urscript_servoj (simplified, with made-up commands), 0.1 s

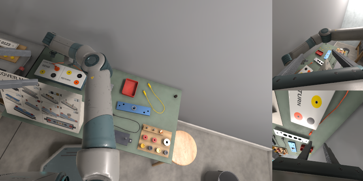R joints 83 0 -111 55 75 -100 -31, 706 -130 116, 0 -62 -79, 100 -2 2, 50. L joints 48 23 -16 142 -105 90 22, 480 24 451, 33 -85 -42, -90 -41 13, 128. Torso joints 793. Base. Camera 183 -261 983, 38 -17 -91, -2 -98 18
right: servoj([1.4465, 0.0030, -1.9436, 0.9601, 1.3158, -1.7497, -0.5435])
right: rq_move(155)
left: servoj([0.8291, 0.3962, -0.2876, 2.4745, -1.8244, 1.5755, 0.3854])
left: rq_move(0)
set_torso([0.793])
set_base([0.000, 0.000, 0.0000])

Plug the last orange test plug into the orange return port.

right: servoj([1.4069, -0.0352, -1.9763, 0.8766, 1.2920, -1.7550, -0.5972])
set_base([0.000, 0.000, 0.0001])
